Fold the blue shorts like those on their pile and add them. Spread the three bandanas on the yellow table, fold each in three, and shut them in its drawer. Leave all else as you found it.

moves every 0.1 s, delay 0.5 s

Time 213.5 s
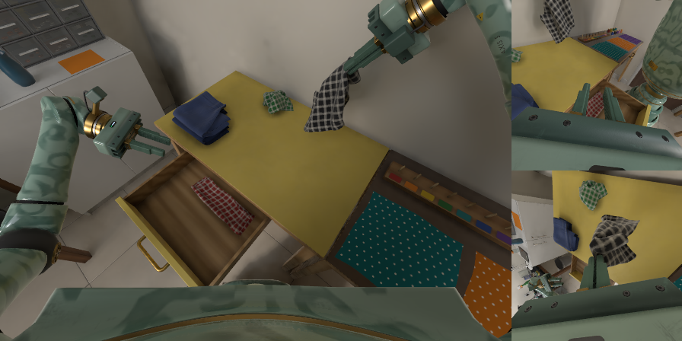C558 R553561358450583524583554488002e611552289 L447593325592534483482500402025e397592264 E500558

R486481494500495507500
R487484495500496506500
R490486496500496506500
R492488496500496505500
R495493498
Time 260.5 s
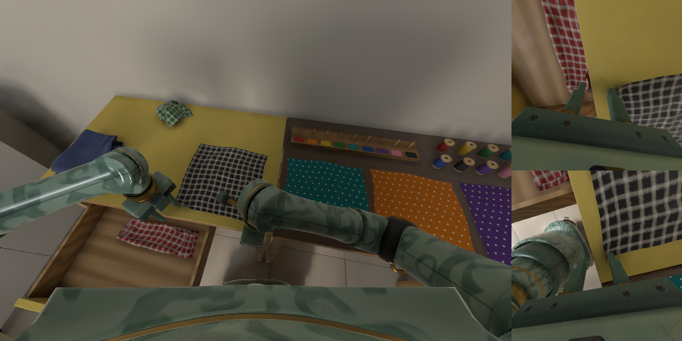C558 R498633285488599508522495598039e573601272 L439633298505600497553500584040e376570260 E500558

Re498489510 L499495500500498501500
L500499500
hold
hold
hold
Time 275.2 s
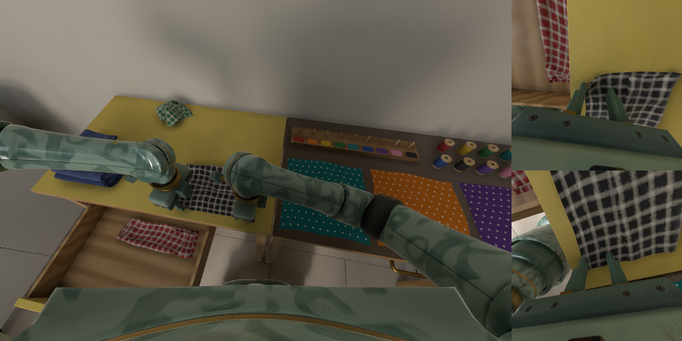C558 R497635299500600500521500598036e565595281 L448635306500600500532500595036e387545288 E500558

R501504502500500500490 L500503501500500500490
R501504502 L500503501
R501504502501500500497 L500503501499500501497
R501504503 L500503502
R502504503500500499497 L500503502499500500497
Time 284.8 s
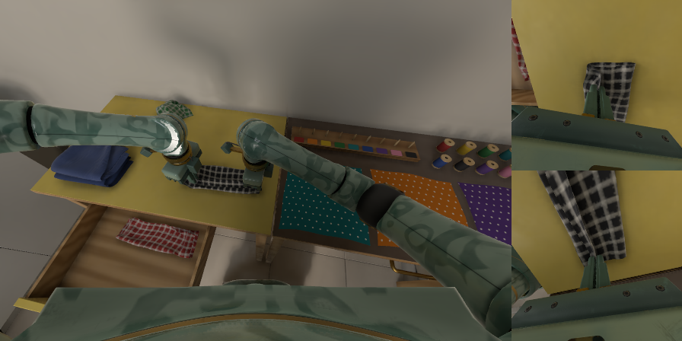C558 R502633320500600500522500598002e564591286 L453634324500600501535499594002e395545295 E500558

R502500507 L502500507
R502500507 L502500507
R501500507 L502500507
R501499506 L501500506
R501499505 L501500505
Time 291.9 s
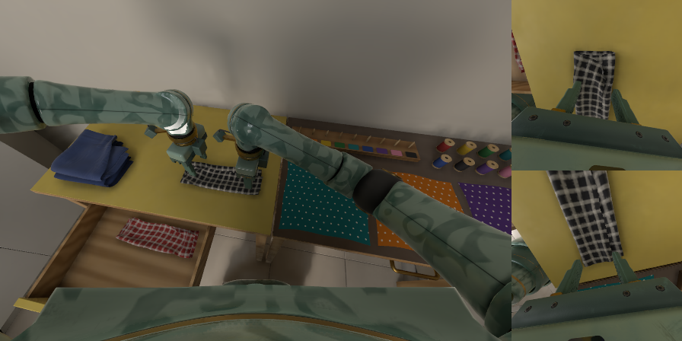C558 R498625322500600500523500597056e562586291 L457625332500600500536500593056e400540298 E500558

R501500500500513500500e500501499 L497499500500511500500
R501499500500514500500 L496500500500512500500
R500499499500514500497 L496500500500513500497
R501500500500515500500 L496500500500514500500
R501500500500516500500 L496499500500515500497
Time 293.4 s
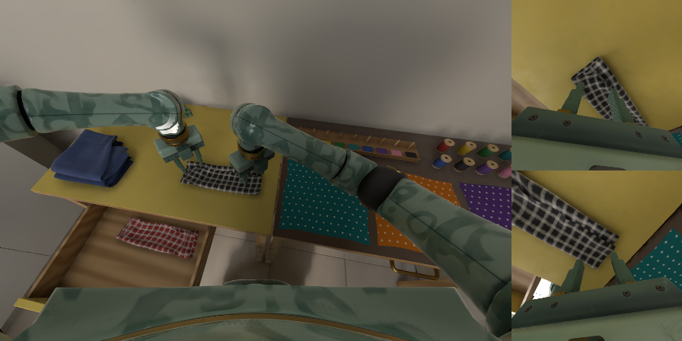C558 R499625322500600500583500556046e564584292 L452625332500600500587500550045e395543295 E500558

R501500501500515502500 L498501499500514498500
R502501501500515502496 L498501499501514498496
R502502501500514502500 L497502498501513499500
R502503500500513502500 L497502498500512499500
R502503500500512502500 L499503499500511499500
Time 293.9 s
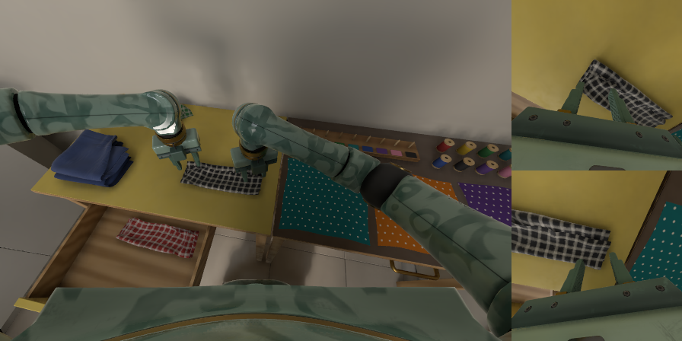C558 R500625323500600500597500526046e565583293 L450625332500600500598500522045e394544294 E500558

R501503500500511502500 L499503499500509499500
R501504500500509502500 L499504499500508499500
R501505500500507501497 L500505499500507499500
R500509500500505501497 L500509500
R500512500 L500512500
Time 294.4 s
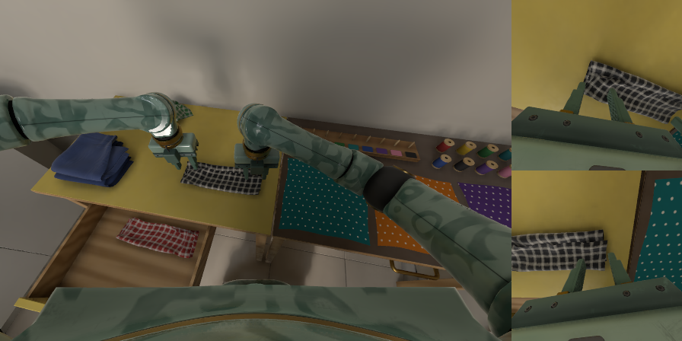C558 R501626323497600500600503499042e567584292 L449626332503600500600497497041e392546292 E500558

R500509500 L500509499
hold
hold
hold
hold
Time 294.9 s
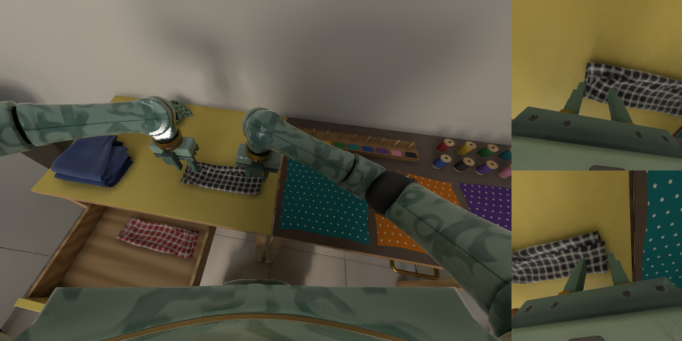C558 R502629323494600501598506483039e568586290 L448630332504600499599496483041e392548292 E500558

hold
R501505499 L500505500
R501511499 L499510500
R501510499e498507494 L499510500
R500506500 L500506499
R500504499 L500504499
R500504499 L500504500
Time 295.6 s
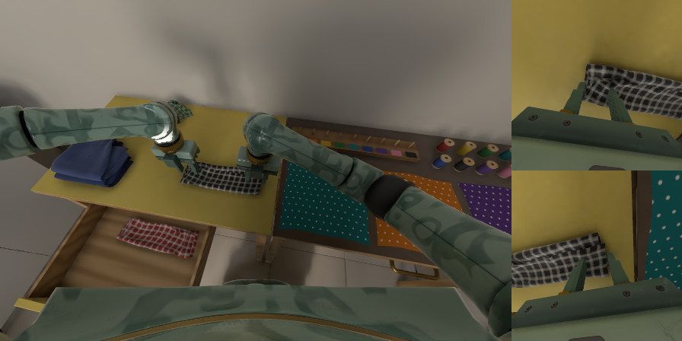C558 R502632324494600501598506483039e568587289 L448632332504600499599496484041e392549292 E500558

hold
L500502500500500500497
hold
hold
hold
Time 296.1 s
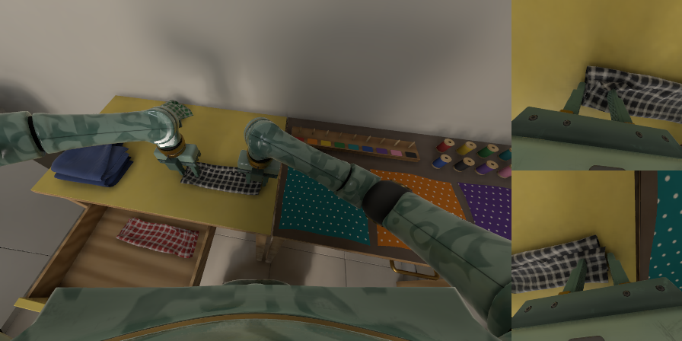C558 R502636324494600501598506483039e567590287 L448636332504600499599496484041e393552292 E500558

hold
R499503500500500500497 L501502499500500500496
R498503500500500500493 L502502499500500500490
R496503500 L503502499
R495502500500500501492 L503501500500500499497
R495502500 L503501500
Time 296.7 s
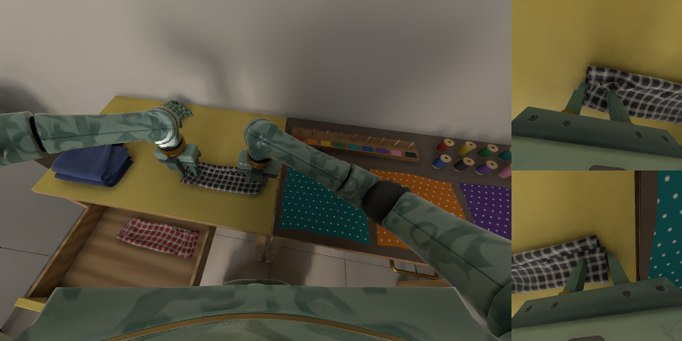C558 R502636324494600501598506483039e567590287 L448636332504600499599496484038e393552292 E500558

R497502500501500501497 L503501499500500499496
R497502500 L503501499
R497502501500500500494 L502501499499500500495
R496502501 L502501499
R497502500500500500497 L503501499500500500496
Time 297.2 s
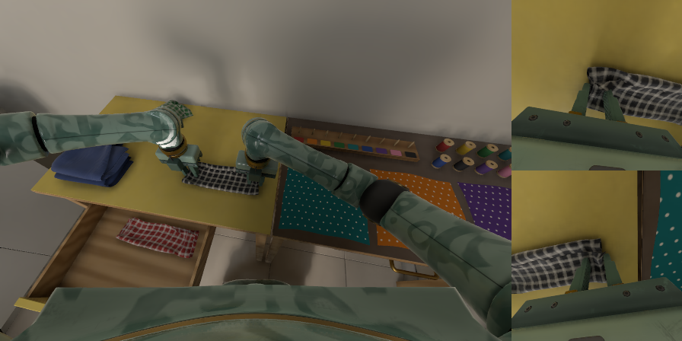C558 R501636324495600501598505483025e566589287 L449636332504600500599496484026e394552292 E500558

R497502500 L503501499
R498502500500500500495 L503501499500500500496
R497502500 L503501499
R498502500500500500497 L503501499500500500497
R498502500 L503501500
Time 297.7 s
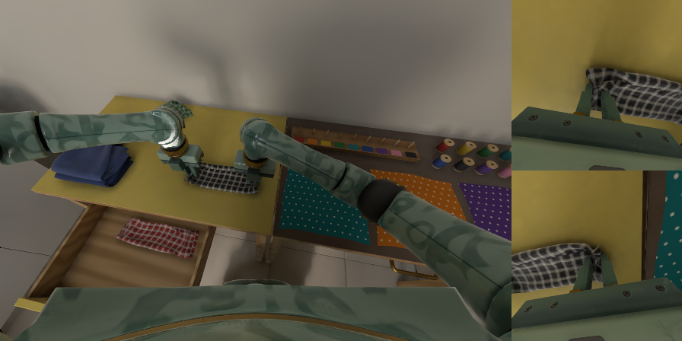C558 R500636324494600501598506483017e565589288 L450636331504600499599496484017e394552293 E500558

R498502500500500500505 L502501500
hold
hold
R500502499500500500495
hold
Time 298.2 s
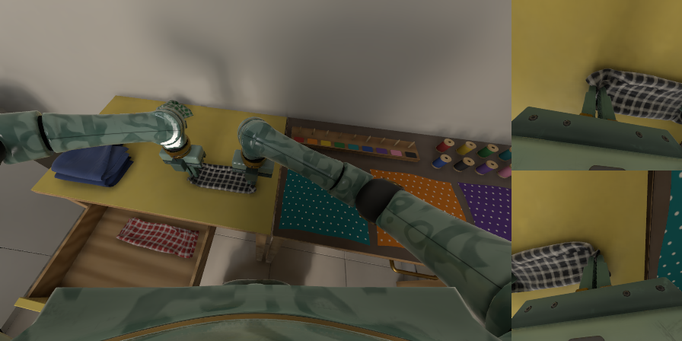C558 R498636324494600501598506484003e564589288 L452636331504600500599496483005e395552293 E500558

hold
hold
hold
hold
hold
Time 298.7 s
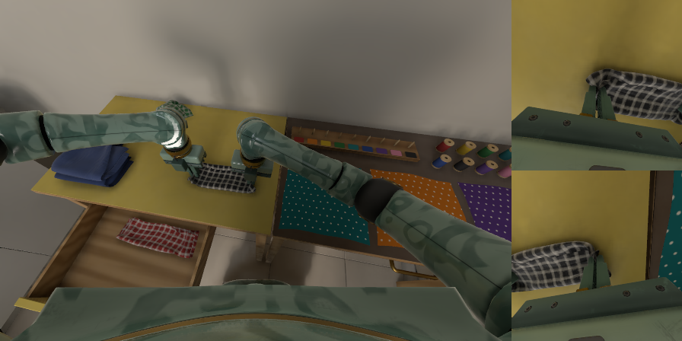C558 R498636324494600501598506484003e563589288 L452636331504600500599496483005e395552293 E500558

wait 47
R500499499 L501497499
R500494499500500499500 L501493499
R500489500500500498500 L500488500500500501495
R500485499499500497500 L500485500500499502500
R500484499499499497500 L500484499500499502500
R500484500499499497500 L500484499500500502500
R500487500 L500487499
R500490499500500499500 L500490500500500501500
R500494499500500499500 L500495500
hold
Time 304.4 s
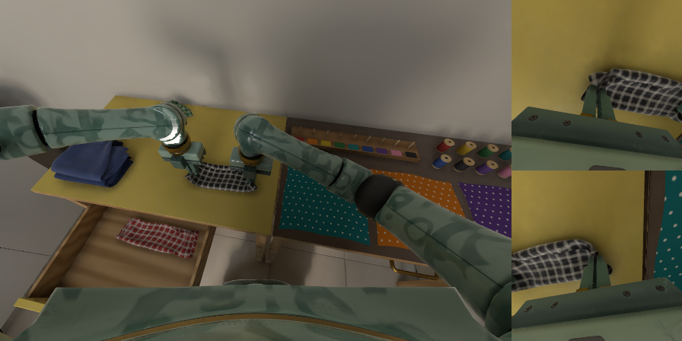C558 R498632324497600501599503484003e563587290 L452632331502600500599497484005e395550294 E500558

hold
hold
hold
hold
R496500493500502500500 L497499496500502500500
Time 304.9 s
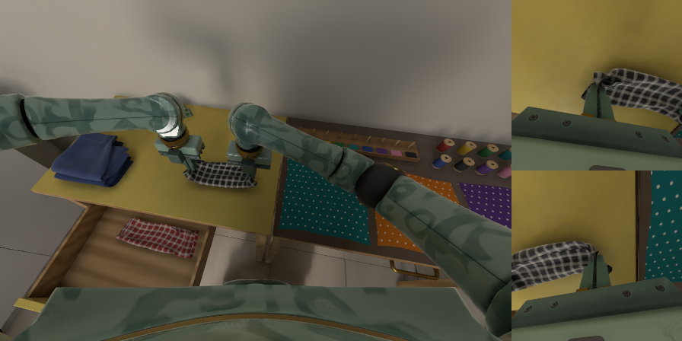C558 R498626324500600500599500484003e562583293 L452626331500600500599500484003e394546294 E500558

R491500485500505500500 L493499492500504500500
R485499478500507500500 L488499489501506500500
R482499473500508500500e490504497 L485499486500508501500
R479499469500510500500e487504497 L483499484500510501500
R477499465500511500500e485502497 L482498483500511500500
R476498463500512500500e483500498 L481498481500512500500
R474498461499512500500e481500497 L480499480500512500500
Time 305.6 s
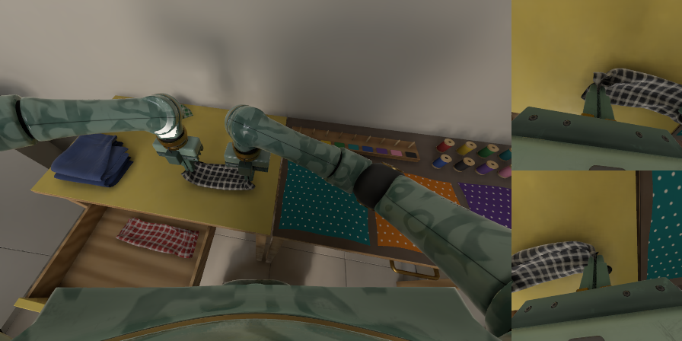C558 R496626321500600500598500481003e561583293 L451626330500600500598500481003e393546293 E500558

R475499462499512500500 L480499481499512500500
R475498464500511501500e481484509 L481499482499511501500
R479497469500509501500e483447531 L485499485500509501500
R484498476499507501500e479413541 L488499489500507500500
R489499482498506501500e470401529 L490499491500507500500
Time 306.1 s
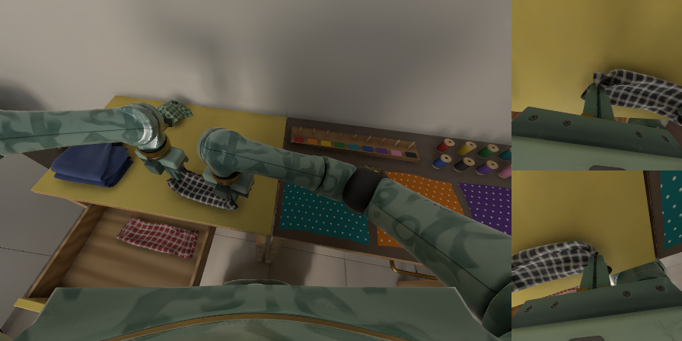C558 R484625304500600501593500463003e554584292 L442625321500600500593500463003e384545285 E500558

R490499484498506500500e464412510 L491500491500506500500
R491498486499505500500e463432495 L492499492500505500500
R495499492500503500500e477462493 L494499495
Re492486497 L498499498500501501500
L500500500
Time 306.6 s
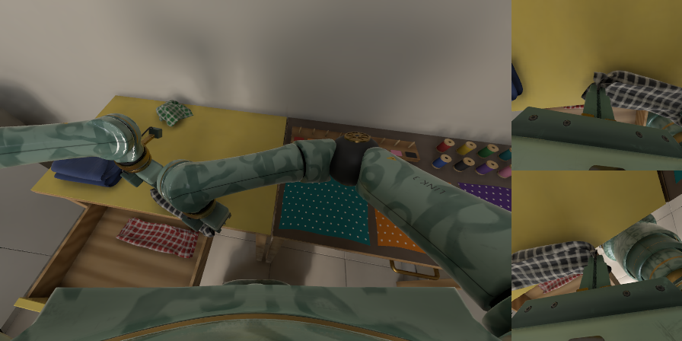C558 R472625287500600501585500447003e543564301 L433625313500600500585500447003e376544275 E500558

hold
hold
B500500504
B500500514
B500500530
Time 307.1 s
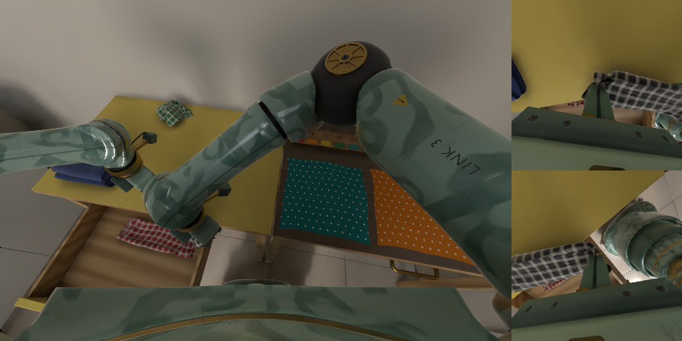C558 R469625282500600501581500441003e529535302 L430625310500600500581500441003e373544271 E500558

B500500545
B500500557
B500500565
B500500570
B500500571
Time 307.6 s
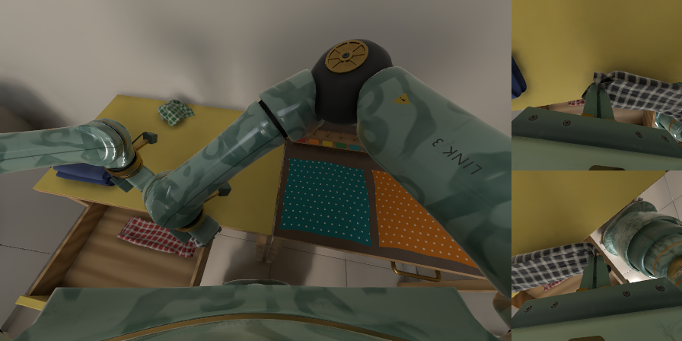C558 R469625281500600500581500441003e528535302 L430625310500600500580500441003e373544271 E500558

B500500567
B500500559
B500500549
B500500535
B500500519
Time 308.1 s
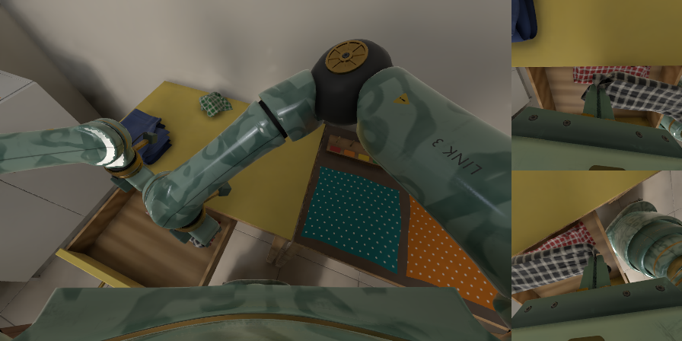C558 R469625281500600500581500441003e529535302 L430625310500600500580500441003e373544271 E500558

hold
hold
hold
hold
hold
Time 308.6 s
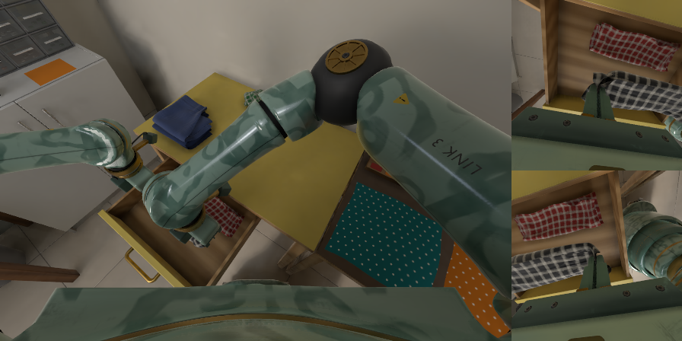C558 R469625281500600500581500441003e529535302 L430625310500600500580500440003e374544271 E500558

R500505500 L500505500500500500500
R499511500 L499511500
R498516500e500519499 L498516501
R498519501e503527500 L497519502
R498523501e505533499 L498523502
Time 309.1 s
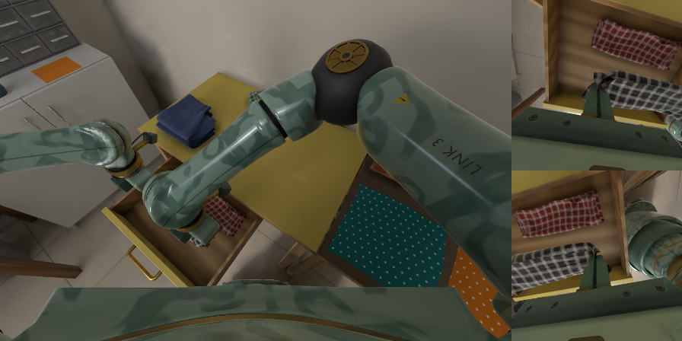C558 R469625281500600500581500441003e529535302 L430625310500600500580500441003e373544271 E500558

R498527501e505536496 L498526501
R499528500e505540493 L497528501
R499529500e508542491 L498529501
R499529500e508540490 L498528501
R500528501e507536488 L499527501501499501500
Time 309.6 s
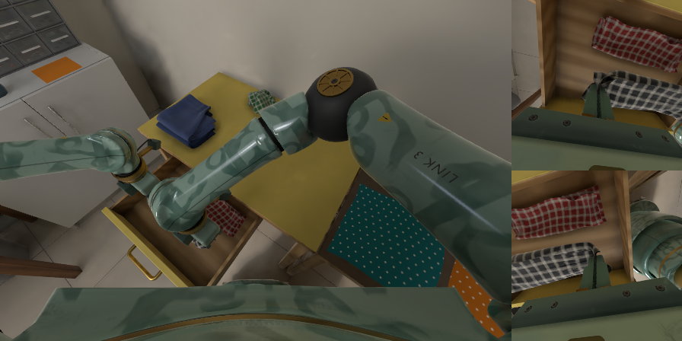C558 R468631282500600500581500441003e529542302 L429631310500600499580499440003e374547272 E500558

R500525500e506532487 L499524500
R501522500e506528487 L499521500
R501519500e505522489 L499517500
R501515500e503516491 L500513500
R501510500e502510494 L500509500
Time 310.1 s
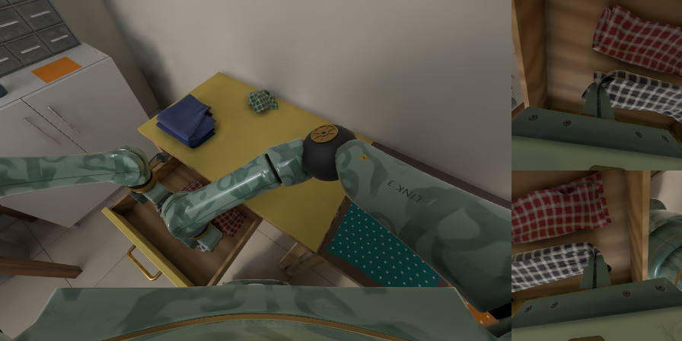C558 R467648282500600500581500441003e532563298 L428648310500600499580499440003e377553274 E500558

R501507499 L500506500
R501505500 L499505500
R501505500e503508496 L499504500
L500503500
hold
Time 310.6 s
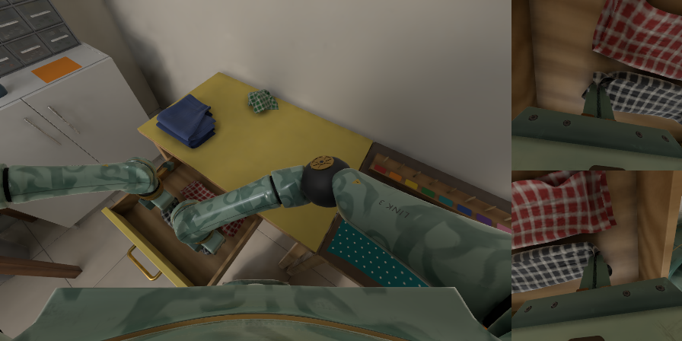C558 R467658282500600500581500441003e534576292 L428658310500600500581500441003e381559276 E500558

hold
hold
R502500500500501500500 L501499502
R502499501 L502498503500501500500
R502498501500501500500 L502498503
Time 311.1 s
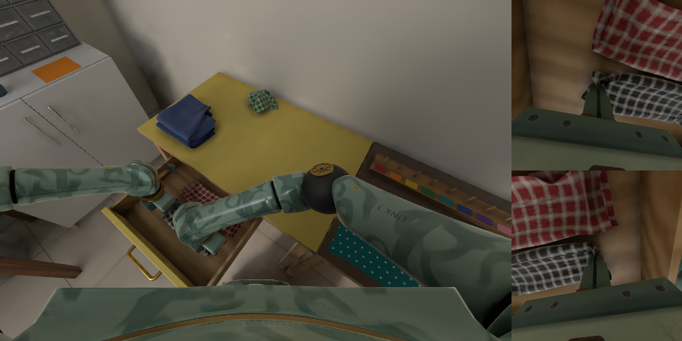C558 R467660282500600500581500441003e534579290 L428660310500600500581500441003e381561276 E500558

R502498501 L502498503501501500500
R501500501 L501500502
R501501500 L500502501
R500502499
R501503499500500500510 L499502500500500500510
R501502499500500500505 L499502501500500500504
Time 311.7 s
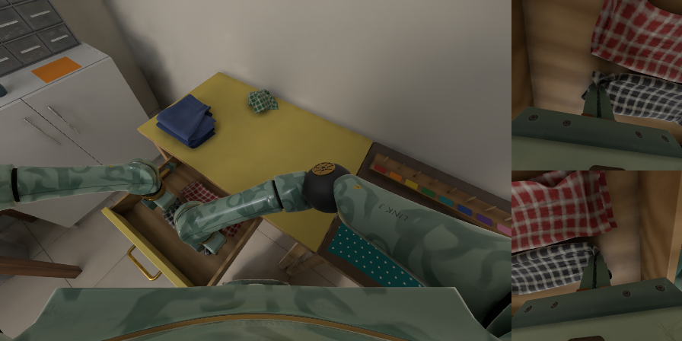C558 R467659282500600500580501440003e535579290 L429660311500600499580500440003e382561277 E500558

R502500499500500500497 L499501501500500500496
R503500498 L498500501
R502501498500500500506 L497500501500500500507
R502500498 L497499502
R502500498500500500505 L498499501500500500505
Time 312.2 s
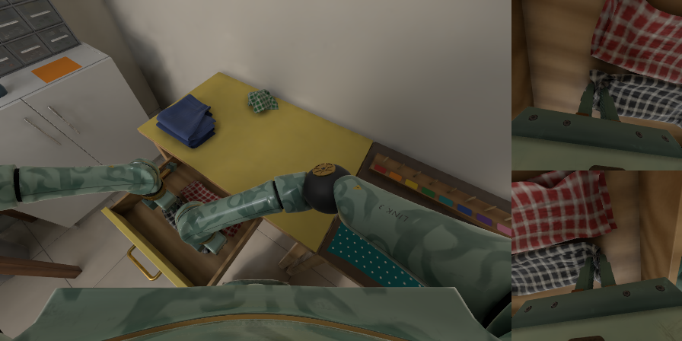C558 R468660283500600500580501440013e535579290 L429661312500600500580500440013e382561277 E500558

R503500498 L498500501
R503500498500500499505 L498500501500500500505
R502500498 L498500502
R502500498500501500505 L498500502500500500505
R502500498 L498499501
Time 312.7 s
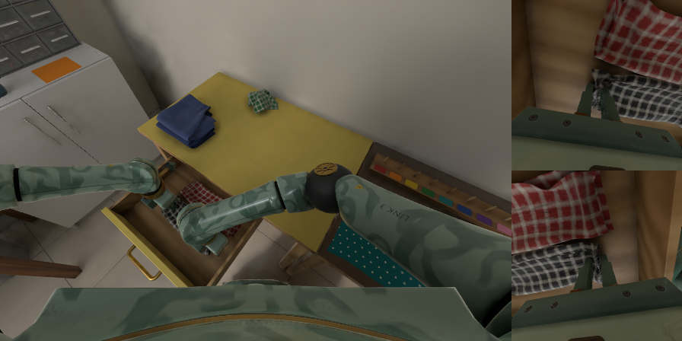C558 R469660282500600500580501440020e536579290 L428661313500600500580500440020e382561277 E500558

R503500498499500500505 L498499501500500500505
L498500501
R502500498500500500505 L498500501500500500505
R502500498 L498500501
R502499498 L498498502
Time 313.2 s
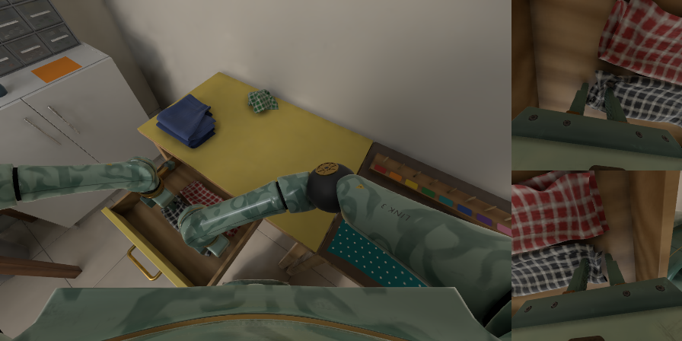C558 R470660281500600501580500439030e537580291 L427661314500600500580500440030e382561277 E500558

R502494499 L499493501
R501488499 L500487500
R500484499 L500484500
R500484500 L500484500
R500485500 L500484500
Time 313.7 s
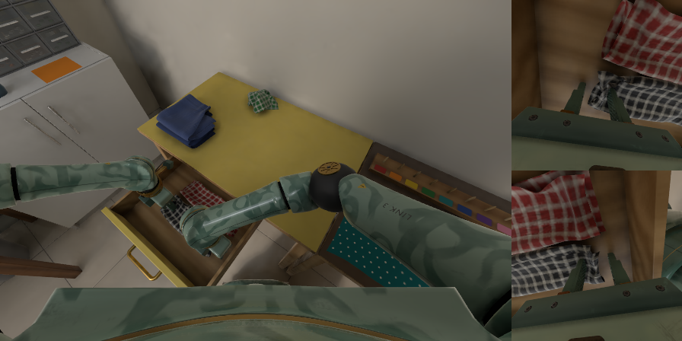C558 R471660280500600500580500440041e538580291 L425661314500600500580499440040e382561277 E500558

R501486500 L501485500
R501491499 L500491499
hold
hold
hold
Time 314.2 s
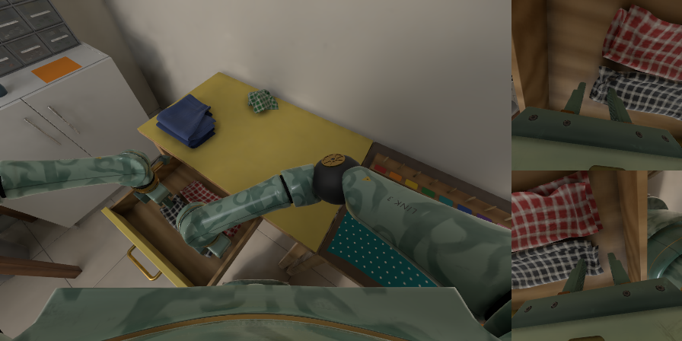C558 R471654280500600500580500439040e539577294 L425654315500600500580500440040e380558276 E500558

R500495500500497500500 L500494500500499500500
R499491500500494500500 L500488500500498500500
R499487501500491500500 L501483500500497500500
R499484501500489500500 L501480499500497500500
R500481501500487500500 L500477499500496500500
R500479501500486500500 L500476499500495500497
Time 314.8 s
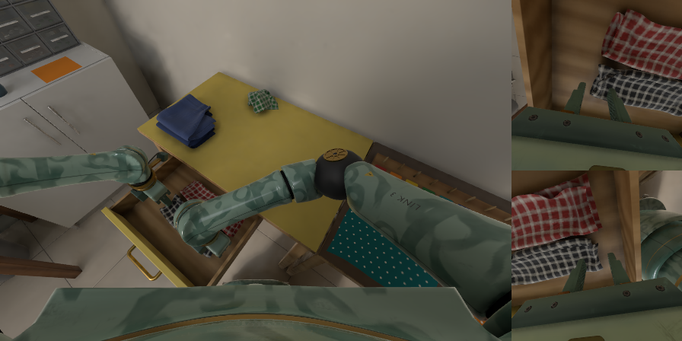C558 R471651280500600500580500440040e539575295 L425651315500600500580500440040e379556275 E500558

R500477502500484500500 L500475501502493500500
R501476503500483499500 L501474502504491499500
R503475505500482499500 L501474503504490498500e493486492
R504474507500482500500 L501475504504489498500
R506475510500483500500 L501476505504489498500
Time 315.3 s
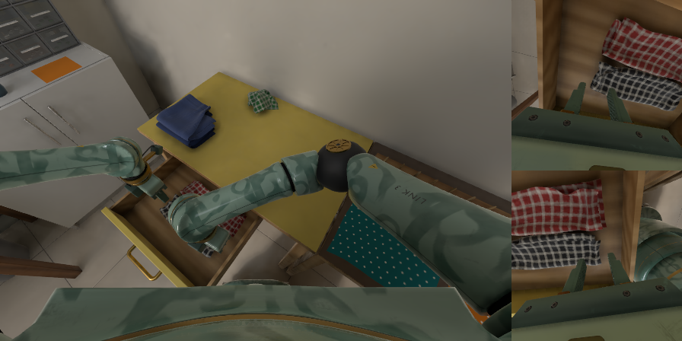C558 R471643280500600500589500454040e539570297 L425642315500600500583500444040e376551273 E500558

R507476511500483500500 L501477505504489498496
R509477512500484500500 L501479506504490499500
R509479513500485500500 L501481507504491499500
R509481513500487499500 L501484506504492499500
R509484511500488499500 L501487505503492498500
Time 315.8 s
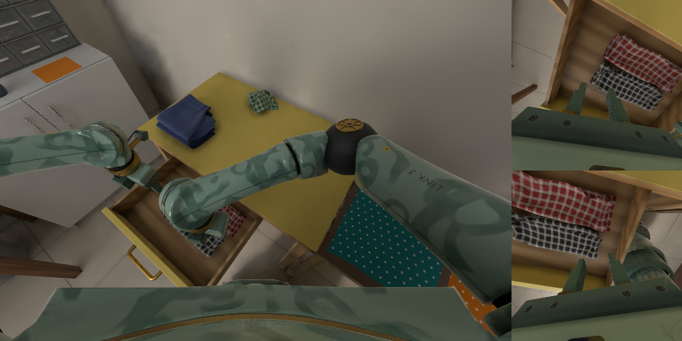C558 R472631283500600500599500484040e541562302 L425628316502600506591501459037e373545270 E500558

R507487509500490500500 L500490504502494499500
R506490507500493500500 L501492504502496499500
R504494504500496500500
L500498500501499500500
hold
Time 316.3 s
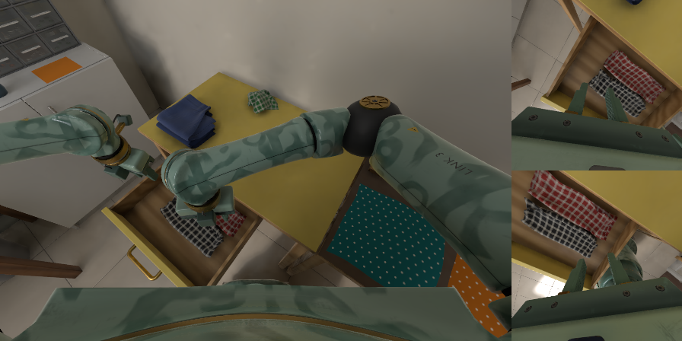C558 R476619290500600500599500513040e546555305 L426618320503599514597501476033e371542267 E500558

R500500500
L500500500
B500500494
B500500483
B500500469
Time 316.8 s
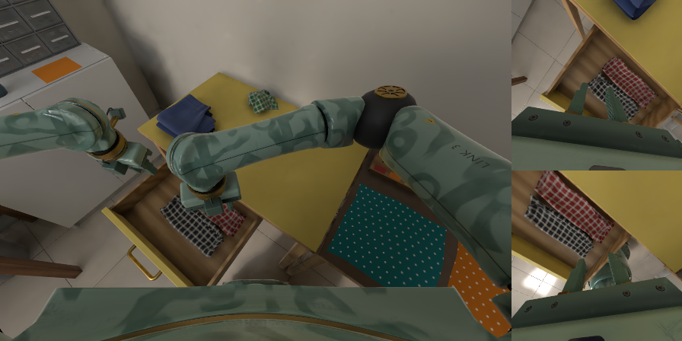C558 R479615293500600500597500525040e550552307 L426615321503598517598500483033e370541266 E500558

B500500458
B500500447
B500500438
B500500431
B500500427
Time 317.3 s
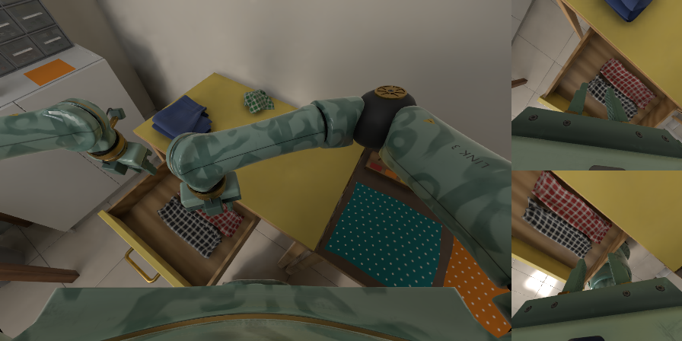C558 R479615293500600500597500525040e549552307 L426615321503598518599500483033e370541265 E500558

B500500424
B500500423
B500500424
B500500427
B500500433
